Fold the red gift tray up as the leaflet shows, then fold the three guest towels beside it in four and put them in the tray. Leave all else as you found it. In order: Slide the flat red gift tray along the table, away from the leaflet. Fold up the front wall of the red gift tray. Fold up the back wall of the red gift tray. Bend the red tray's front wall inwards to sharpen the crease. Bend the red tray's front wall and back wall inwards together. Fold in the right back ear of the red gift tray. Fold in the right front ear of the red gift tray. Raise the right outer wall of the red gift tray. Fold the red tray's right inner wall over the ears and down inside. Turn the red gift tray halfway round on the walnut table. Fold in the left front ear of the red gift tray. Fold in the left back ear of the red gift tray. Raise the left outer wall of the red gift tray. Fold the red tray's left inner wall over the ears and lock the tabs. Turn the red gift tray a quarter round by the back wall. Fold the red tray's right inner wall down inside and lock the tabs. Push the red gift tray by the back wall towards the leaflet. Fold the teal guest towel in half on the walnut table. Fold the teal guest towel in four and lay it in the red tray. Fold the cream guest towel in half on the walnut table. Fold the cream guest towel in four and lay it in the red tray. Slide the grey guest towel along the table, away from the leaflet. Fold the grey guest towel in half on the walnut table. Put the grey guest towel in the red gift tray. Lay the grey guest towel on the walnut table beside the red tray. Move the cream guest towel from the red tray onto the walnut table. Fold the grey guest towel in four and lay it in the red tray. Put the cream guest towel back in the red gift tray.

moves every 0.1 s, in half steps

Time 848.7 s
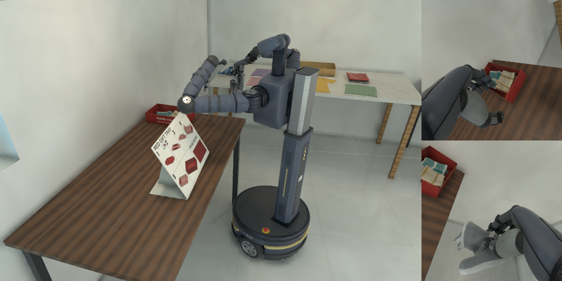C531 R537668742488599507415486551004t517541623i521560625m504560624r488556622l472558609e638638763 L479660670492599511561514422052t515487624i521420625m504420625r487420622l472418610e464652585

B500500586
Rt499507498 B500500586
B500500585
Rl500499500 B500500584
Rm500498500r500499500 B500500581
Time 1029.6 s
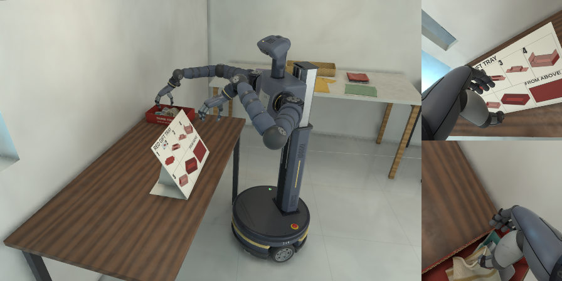C531 R418702700502600502404502472066t515507624i521587625m504587625r487588621l472589609e511657744 L494660562486599500599514502052t515487624i521420625m504420625r487420622l472418610e557651497

R485520481499464496500
R488522484500464497500t500498500m500502500r500502500l500502500
R492526488500470497500
R496528490500476497500t500498500i500501500m500501500r500501500l500501500e489504488
R499534493501482499500t500499500
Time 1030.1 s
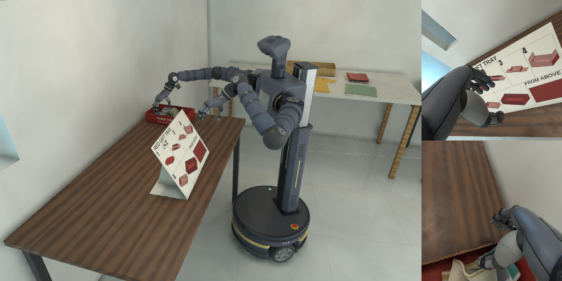C531 R415709696504600502416505447071t515504624i521590625m504590625r487590621l472592608e506660739 L494660562486599500599514502052t515487624i521420625m504420625r487420622l472418610e557651497

R499540496500488500500t500499500m500501500r500501500
R500546494500490500500
R500546497500490500500
R500540497500492500500
R500536500500494500500
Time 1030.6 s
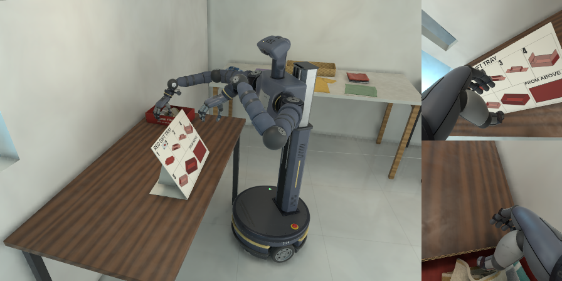C531 R415720695504600503421505439072t515503624i521590625m504590625r487591621l472592608e505664737 L494660562486599500599514502052t515487624i521420625m504420625r487420622l472418610e557651497

R501532499
R501530499
R501526499
R504524499
R509516497
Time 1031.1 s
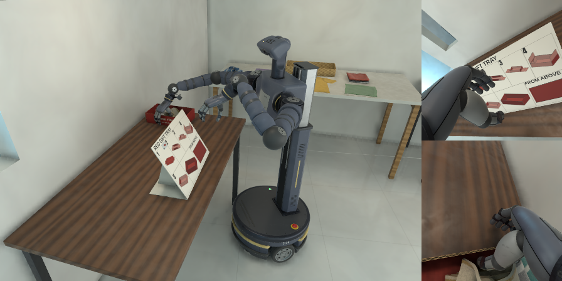C531 R416728694504600503421505439072t515503624i521590625m504590625r487591621l472592608e505667736 L494660562486599500599514502052t515487624i521420625m504420625r487420622l472418610e557651497

R514508498
R517504498
R517502495
R517500495
R517498495
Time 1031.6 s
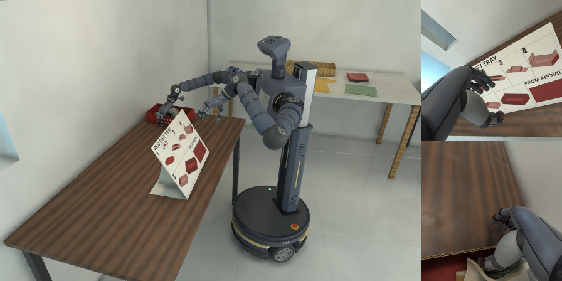C531 R420729693504600503421505439072t515503624i521590625m504590625r487591621l472592608e507667739 L494660562486599500599514502052t515487624i521420625m504420625r487420622l472418610e557652497

R517498495
R517496495
R517494495
R516492494
R514490495
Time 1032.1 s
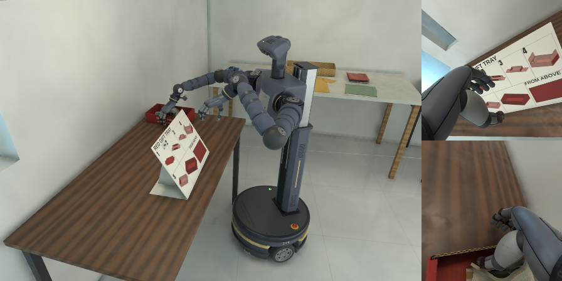C531 R425727692504600503421505439072t515503624i521590625m504590625r487591621l472592608e510666742 L494660562486599500599514502052t515487624i521420625m504420625r487420622l472418610e557651497

R514490498
R513486496
R512482495
R509478495
R507474496e505486506
